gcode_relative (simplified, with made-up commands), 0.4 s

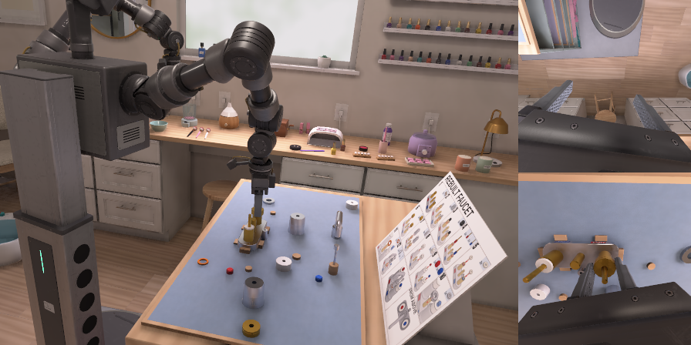R 135 -571 76, 0 0 -100, 89 46 0, 36. L 456 -20 299, 0 0 -100, 0 100 0, 110. Base. Camera -862 -1024 619, 85 39 -36, 44 -90 6

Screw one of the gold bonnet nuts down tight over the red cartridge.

T1 G91 G1 X0.1 Y0.2 Z-0.3 A0.0 B0.0 C-0.2 S51.5
